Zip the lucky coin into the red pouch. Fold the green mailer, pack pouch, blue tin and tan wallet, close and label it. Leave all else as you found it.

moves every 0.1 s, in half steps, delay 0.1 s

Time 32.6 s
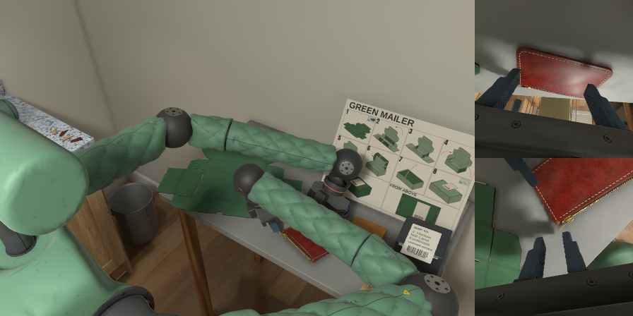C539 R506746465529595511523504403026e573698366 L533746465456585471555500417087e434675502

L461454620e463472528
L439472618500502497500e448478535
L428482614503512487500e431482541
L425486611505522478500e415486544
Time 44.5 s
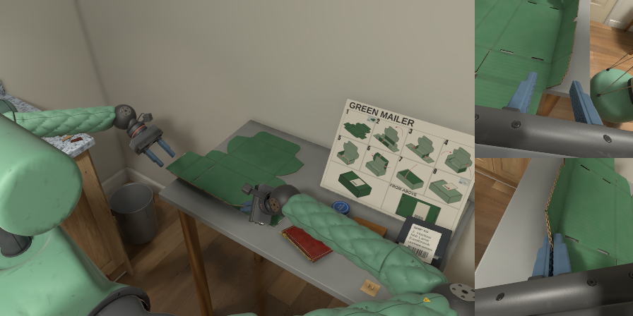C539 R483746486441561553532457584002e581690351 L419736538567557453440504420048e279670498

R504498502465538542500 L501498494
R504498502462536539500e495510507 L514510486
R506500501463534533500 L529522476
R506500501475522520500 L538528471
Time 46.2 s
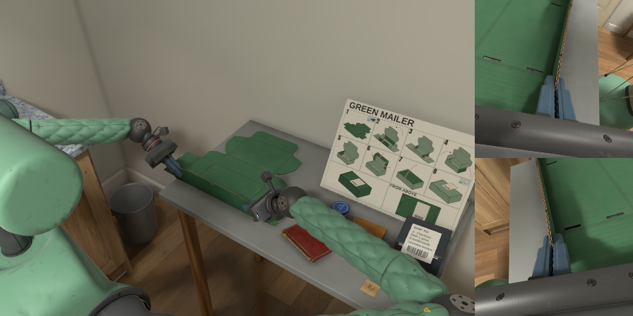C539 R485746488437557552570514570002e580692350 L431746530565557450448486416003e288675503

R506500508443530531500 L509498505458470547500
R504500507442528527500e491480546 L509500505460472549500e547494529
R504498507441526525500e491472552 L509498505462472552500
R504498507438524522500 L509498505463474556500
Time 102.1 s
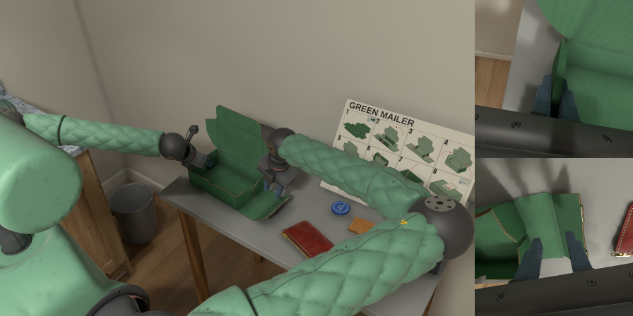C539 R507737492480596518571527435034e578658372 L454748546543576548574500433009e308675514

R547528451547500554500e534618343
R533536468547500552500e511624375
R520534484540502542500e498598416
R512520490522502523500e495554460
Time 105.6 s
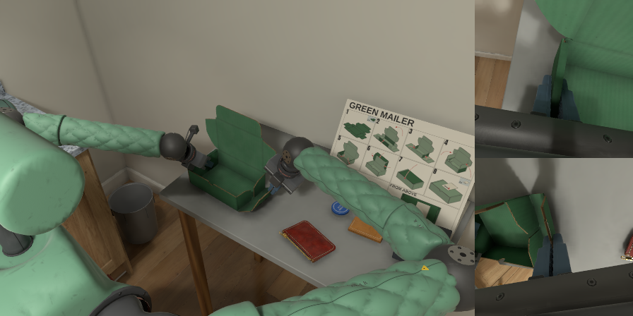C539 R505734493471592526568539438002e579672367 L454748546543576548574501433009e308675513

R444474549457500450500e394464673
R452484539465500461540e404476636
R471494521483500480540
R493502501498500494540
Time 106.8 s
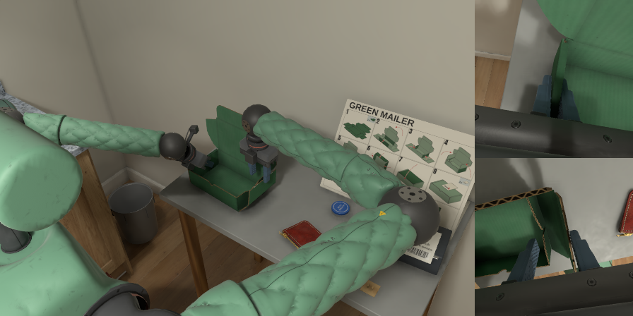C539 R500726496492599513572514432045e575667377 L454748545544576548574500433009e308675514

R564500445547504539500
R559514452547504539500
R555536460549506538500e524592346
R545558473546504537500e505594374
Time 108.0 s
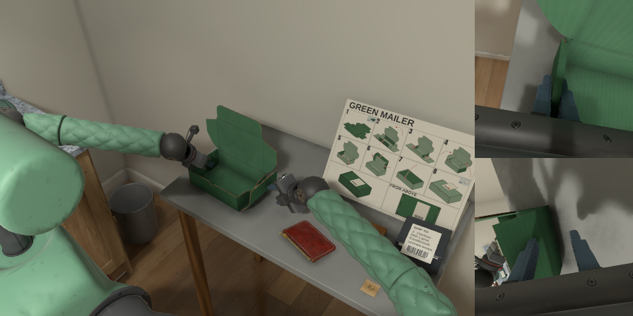C539 R505740497455562565546578458045e579699347 L454748545544576548574500433009e308675514

R458476534496502493500e482494566 L502498496498500501500
R461482532494504487507e482486569
R465494526491508479500
R469504523488510473503
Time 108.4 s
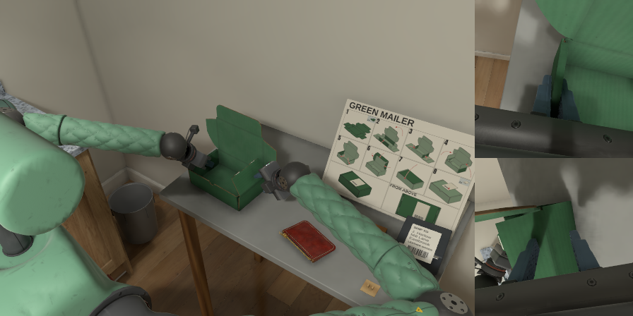C539 R496737505461567563550573454050e576696360 L454748545544576548574500432009e308675513

R476510517488512466500
R482518512487514456495
R489520506487516449500
R494524502488516445495e465468586
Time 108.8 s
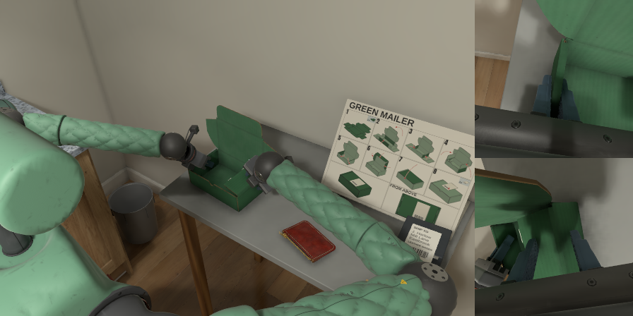C539 R491739509486579560563554444047e571691375 L454748545544576548574500433009e308675513

R499526498488514445500e462464586
R502526496488510445494
R506528495487508446500
R506528495489506452500
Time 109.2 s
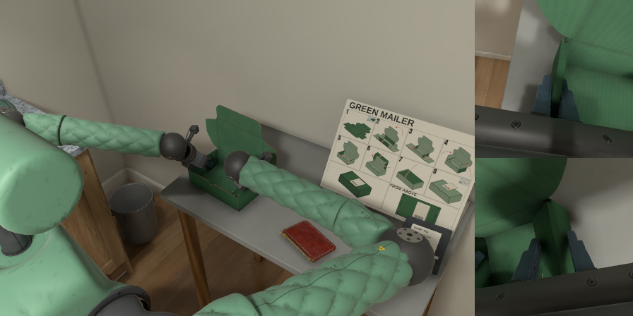C539 R491743509519582554571526435037e566685387 L454748546543576548574500433009e308675514

R506524495491502464497e464488553
R505518493494500477492e475490536
R506508492499500493500
R508502491504502505491
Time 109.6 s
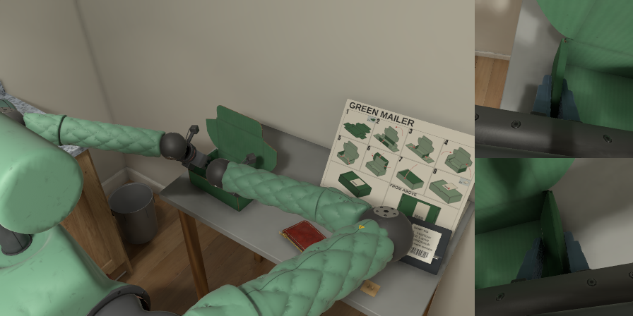C539 R492748509542577549574502433029e559681397 L454748545544576548574500433009e308675514

R510496490508502509500
R508494491506500508490
R506494492501500502490
R505494493496500495491
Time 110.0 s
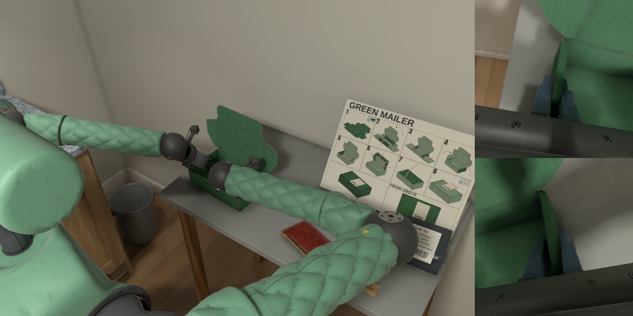C539 R494749508539576551573507432017e562683394 L455748545544577547574499433009e308675514

R503496495492500491492
R502496496492500491493
R502498496495500494494
R502498496499500498494
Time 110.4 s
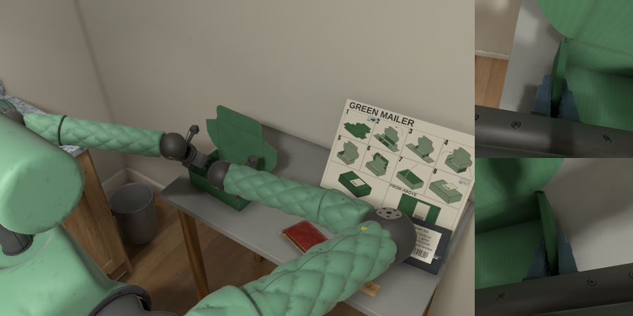C539 R494748507543577547574500432010e560681396 L454748545544576547574499433009e308675514

R502496496500500500495
R502496496500500500495
R500496497500500500495
hold
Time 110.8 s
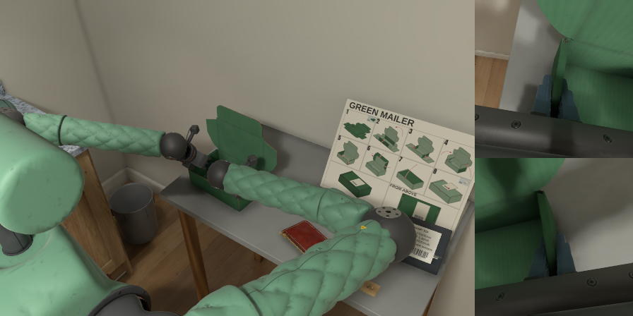C539 R494749507543577547574500433009e560681396 L455748545544577547574499433009e308675514

hold
hold
hold
hold
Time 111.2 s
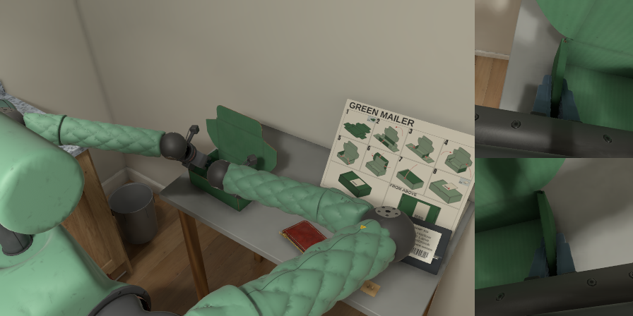C539 R494749507543577547574499433008e560681396 L454748545544577547574499433009e308675514

hold
R502506499501500502507 L496508495501500502507
R502514499 L494516492
R503518497500502500500 L495522491
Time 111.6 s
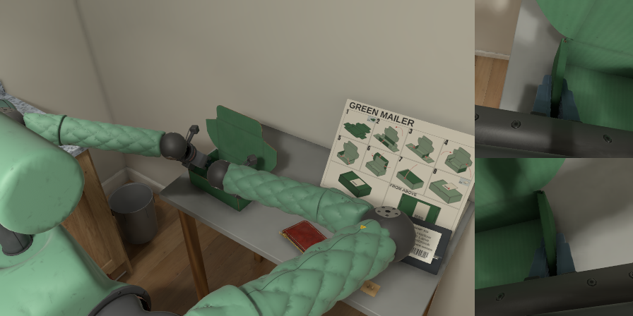C539 R494749507543577548574500433009e560682396 L454749545543577548574500433010e308675514

R503522497e491512508 L498522494500502500500
R503524497500502500507 L500522497
R503528497 L500524497
R504532499 L502528499
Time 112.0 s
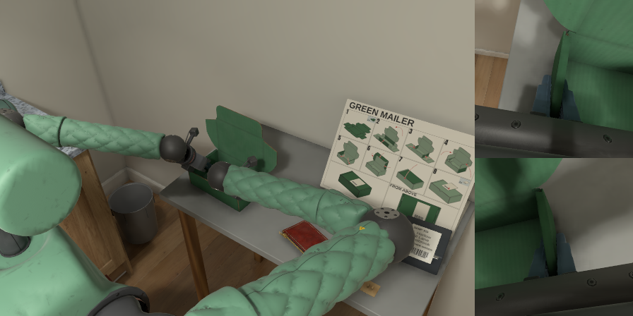C539 R494750507543577547574500433009e560683396 L453751544542577547574500433010e309676514

R504534499 L502532499
R504532499 L503532500
R506530501503500495514 L503530500506502495514
R506530501
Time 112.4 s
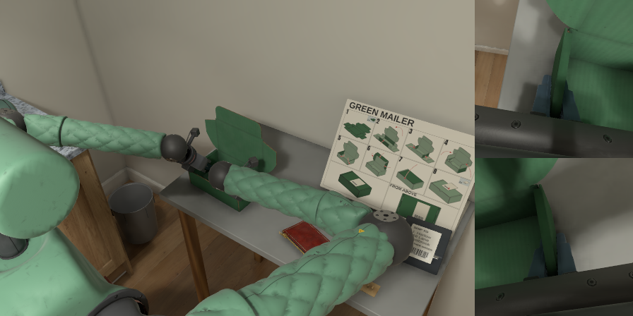C539 R494751507541579546574500432010e559683396 L453752544541579545574500433010e309676514

hold
hold
hold
hold
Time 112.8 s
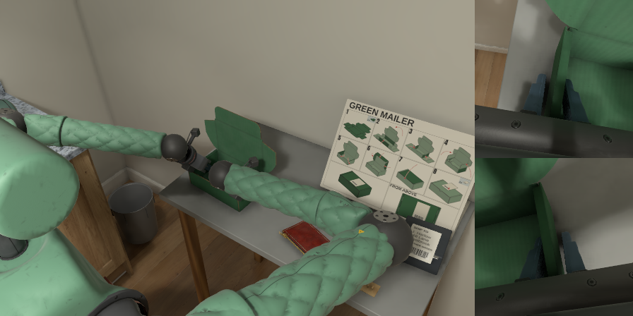C539 R493752507540580545574500433024e559684396 L453752544541580544574500433024e309676514

R507522502 L504522502
R507500502 L503500503
R507476502e501486504 L503476503
R506474501e501482504 L504472502509500492500
R502480496
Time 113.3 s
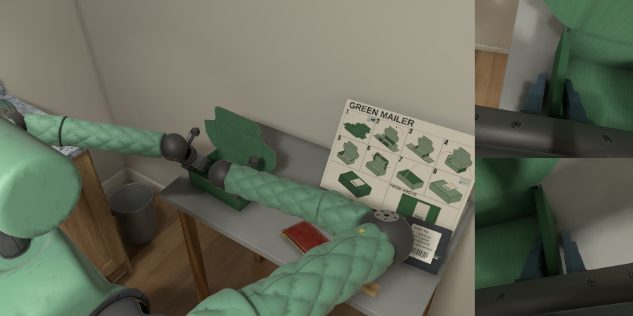C539 R495750508542578546574500432024e560681396 L454750545542579546574500433024e308675514

R498488491
hold
hold
hold
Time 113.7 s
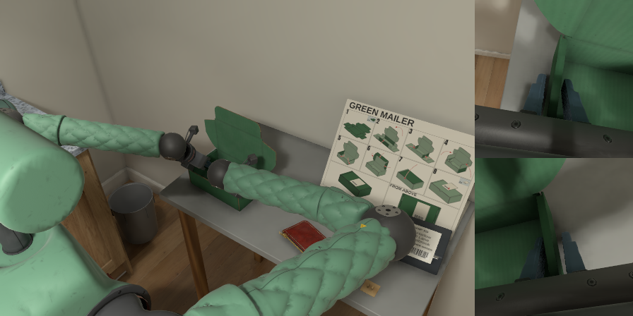C539 R494748507544577547574500432024e560681396 L454748544543577547574500432024e307675513

R500502500
R500502500 L502500499
L502500499
hold
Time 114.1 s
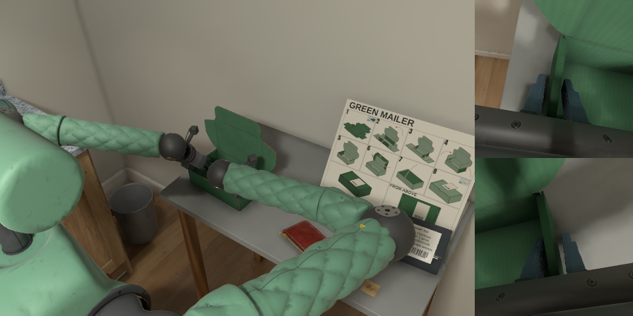C539 R494749508544577547574500432024e560681396 L454749545543577547574500432024e307675513

hold
hold
R488462482 L486460483
R473424468e505470503 L472424466
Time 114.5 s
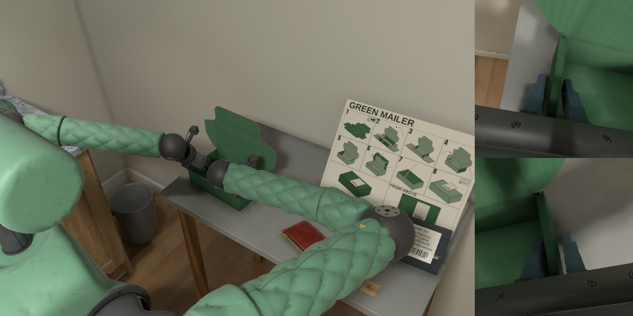C539 R494747507543577547574500432024e560680396 L453747544543577547574500432024e306674513

R464402460e505458506 L463402458e463462489
R470412457498496501500e507462502 L467410463497498500500e471462490
R505442449486478501500e532462466 L471438487476488499500e488472495
R544478440473456502500e557456427 L479470512453476500500
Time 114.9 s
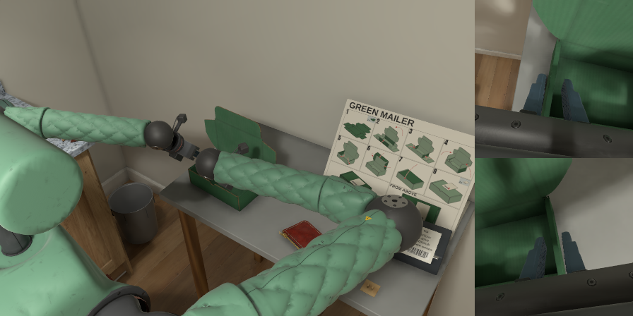C539 R489729498540578547578498437024e565670393 L446729538542579544576495435024e298666510

R567498434467444504500e563458407 L483486524443468500500
R567498434465442505540 L483486524442468499500
R567494430464442504540 L478482523442468499500
R564496427464442504540 L475484523442468499476
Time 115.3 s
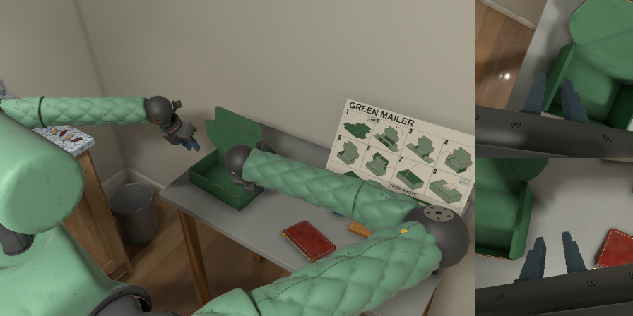C539 R501729486522589541595489471036e575663378 L442727543536591520587475458024e298664510

R564494430464442504540e535468422 L478482523442468499500
R568494429464440504540e528464430 L481482524442466499500
R570494427464440504524 L482480522442466499500
R570496427464442504500 L484478521442468499500
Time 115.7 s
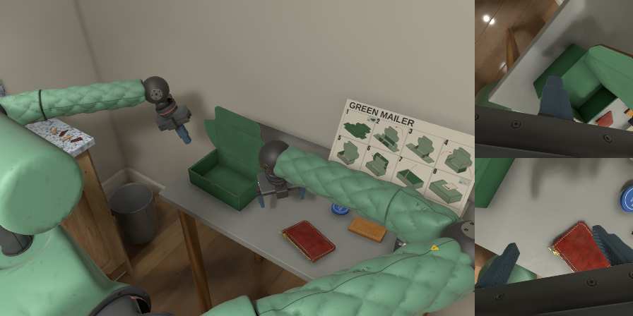C539 R516728470506598520597490521110e584654356 L437724548537592486593463498000e299664511

R570506427466444502500 L486474524442468499500
R563526432468450503500 L489476525442468499500
R546566452478468502500e503526487 L496478527442468499500e537512516
R524596475e498540507 L504480530442468499500
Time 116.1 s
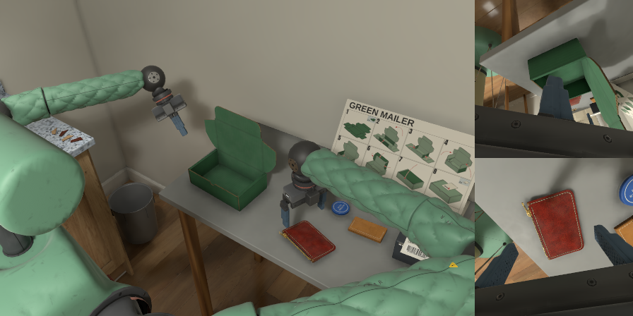C539 R528734457500600501585500553110e587654347 L435719554544579458589469534000e302666512

R510574490 L517482530442468499500
R502526496 L529486526445468499500
R500498497 L536484522443468497500
L541486521448470499500
